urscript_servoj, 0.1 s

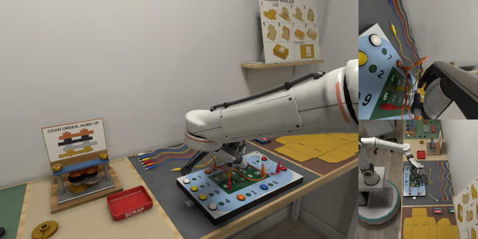R joints -8 -5 119 -89 72 28, 544 -154 70, -17 -70 -69, 94 -33 11, 7, tips 24 46 154, 25 87 157, 9 62 105, -14 57 93, -30 55 85. Torso joints 296. Base. Camera 90 313 419, 84 -44 -31, -48 -88 -3
servoj([-0.1429, -0.0849, 2.0714, -1.5481, 1.2533, 0.4897])
rq_move(242)
set_thumb([0.024, 0.046, 0.154])
set_index([0.025, 0.087, 0.157])
set_middle([0.009, 0.062, 0.105])
set_ring([-0.014, 0.057, 0.093])
set_little([-0.030, 0.055, 0.085])
set_torso([0.296])
set_base([0.000, 0.000, 0.0000])

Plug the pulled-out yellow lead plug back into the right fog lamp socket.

servoj([-0.1009, -0.1125, 2.0079, -1.3526, 1.1472, 0.4418])
rq_move(241)
set_index([0.025, 0.088, 0.157])
set_middle([0.009, 0.061, 0.105])
set_base([0.000, 0.000, 0.0002])
